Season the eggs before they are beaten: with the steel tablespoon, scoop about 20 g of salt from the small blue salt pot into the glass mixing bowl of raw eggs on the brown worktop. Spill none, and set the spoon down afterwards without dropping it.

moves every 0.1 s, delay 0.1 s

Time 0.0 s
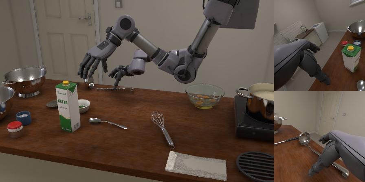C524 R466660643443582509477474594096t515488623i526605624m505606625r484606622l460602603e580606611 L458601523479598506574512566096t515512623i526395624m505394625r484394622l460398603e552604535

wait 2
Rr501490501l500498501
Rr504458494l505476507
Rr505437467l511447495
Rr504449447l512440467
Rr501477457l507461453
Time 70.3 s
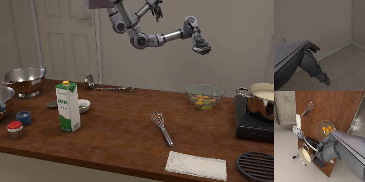C524 R597606627563503422461588472000t515542623i521554625m505552623r488543555l472540550e505604662 L545601822521598506472512405096t515512623i526395624m505394625r484394622l460398603e471604761

R507511498
R510517498500501499500
R513523497
R515529496499501498500
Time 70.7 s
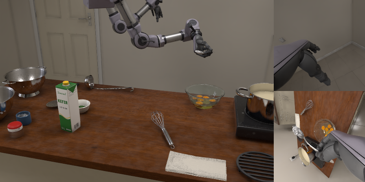C524 R600611626562503422462588473000t515542623i521554625m505552623r488543555l472540550e506603662 L545601822521598506473512405096t515512623i526395624m505394625r484394622l460398603e471604761

R515534494499501498500
R514538494500501499500
R512536494500501499500
R509533495500501498500
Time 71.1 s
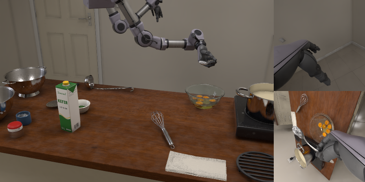C524 R606625624560500420463589472000t515542623i521554625m505552623r488543555l472540550e512600662 L545601822521598506473512405096t515512623i526395624m505394625r484394622l460398603e471604761

R505527495
R503522496
R502515497500500500500
R501509499
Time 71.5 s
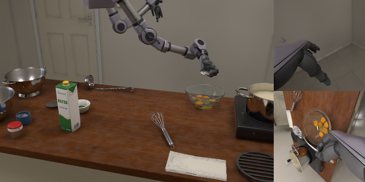C524 R609638622559499420465589473000t515542623i521554625m505552623r488543555l472540550e517597663 L545601822521598506473512405096t515512623i526395624m505394625r484394622l460398603e471604761

hold
R500501500501500500500t503524488i498481490m500492495
Rt504528486i498480489m500490494
hold
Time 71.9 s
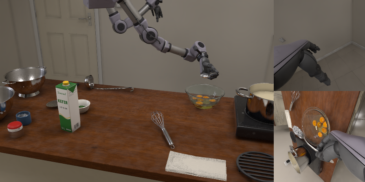C524 R609640621559499419465590473000t515542623i521554625m505552623r488543555l472540550e518597663 L545601822521598506472512405096t515512623i526395624m505394625r484394622l460398603e471604761

Ri498480490
R500499500502500498500
R501498500506501496500
R501498501510501493500
